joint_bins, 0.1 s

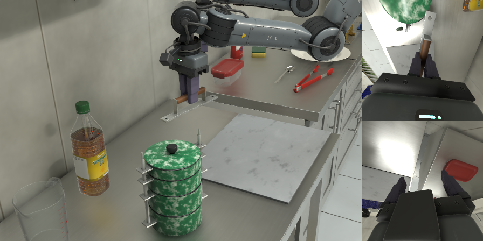R joints 18 -5 9 87 -28 -106 20, 523 -233 245, 0 0 -100, 0 -100 0, 94. L joints 26 1 16 82 -18 -109 -132, 558 337 290, -1 -1 -100, 72 -70 0, 15. Torso joints 711. Base. Camera 509 1449 797, 6 -89 -46, -100 -5 -4

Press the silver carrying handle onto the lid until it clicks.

128 128 128 128 128 128 128 255 135 134 135 116 124 132 120 0 128 128 128 128
